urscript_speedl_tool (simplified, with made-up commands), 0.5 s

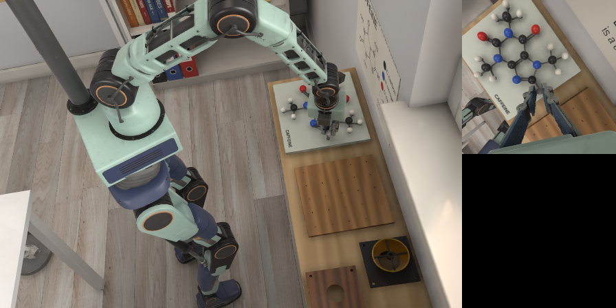R 95 1195 888, 5 98 20, 96 0 -27, 16. Base. Camera 1260, -13 81 57, 99 16 0

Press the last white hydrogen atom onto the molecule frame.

speedl(in_tool([-0.006, -0.003, 0.018, 0.00, 0.00, -0.01]), a=5)
rq_move(255)
set_base([0.000, 0.000, 0.000])
